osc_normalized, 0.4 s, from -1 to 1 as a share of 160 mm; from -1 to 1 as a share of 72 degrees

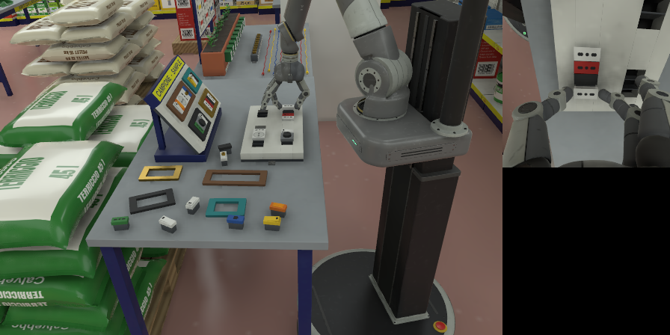R 227 -434 68, 5 -1 -100, 97 -26 5, 45, tips 0 -36 175, 30 95 177, 0 32 178, -30 95 176. Base. Camera 567 1040 773, -10 -83 -55, -98 16 -7

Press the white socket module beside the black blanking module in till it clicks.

[-0.181, 0.048, 0.141, 0.023, 0.093, 0.000, 0.28, 0.000, -0.023, 0.000, 0.000, 0.150, -0.096, 0.000, 0.022, 0.000, 0.000, 0.170, -0.104, 0.000, 0.000, 0.000]
